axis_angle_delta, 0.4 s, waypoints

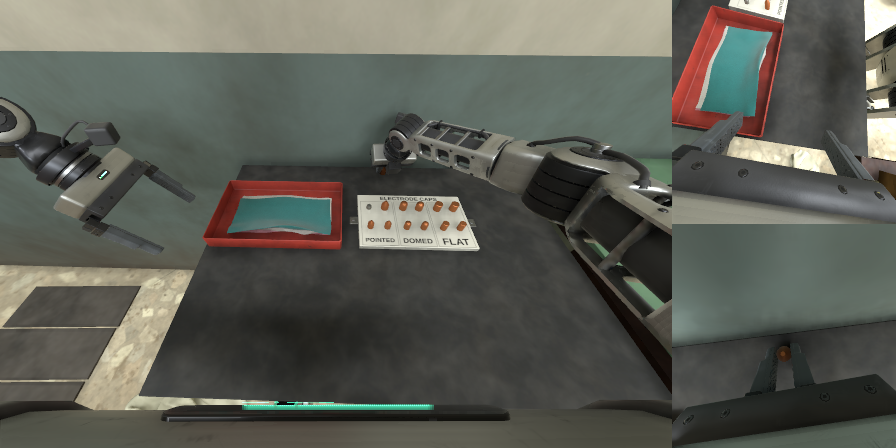R 672 -147 20, 51 3 -86, 7 -100 0, 19. L 369 295 145, -3 -57 -82, -100 6 0, 109. Base. Head 0 52. Camera 115 0 459, 61 0 -79, 0 -100 0

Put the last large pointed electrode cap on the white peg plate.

right position: 0.0 0.0 0.9; rotation: -0.37 0.56 -0.74 0.1; gripper: 0.0
left position: 0.0 0.0 0.0
head: -0.1 -0.1
